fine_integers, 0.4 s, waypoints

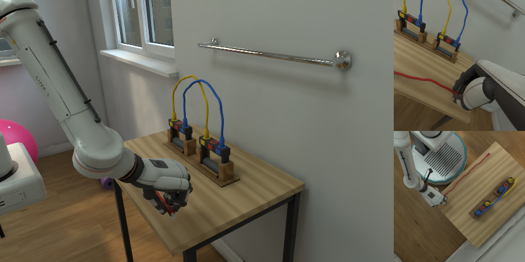R 434 -314 63, 13 14 -98, 99 -12 11, 8, tips 22 51 177, 34 79 178, 9 81 178, -14 60 80, -31 60 72. Base. Camera 113 -888 550, 55 74 -39, 79 -61 -4
43382,-31359,6254,-23172,-20708,-2968,790,2180,5086,17685,3411,7895,17809,938,8115,17811,-1439,6005,7963,-3126,5952,7215,0,0,0

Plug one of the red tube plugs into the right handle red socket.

45714,-28718,9771,-23186,-18593,-9520,0,2545,8554,16297,3025,6224,17118,795,6468,17050,-1471,6039,7944,-3067,5948,7194,2,-2,1
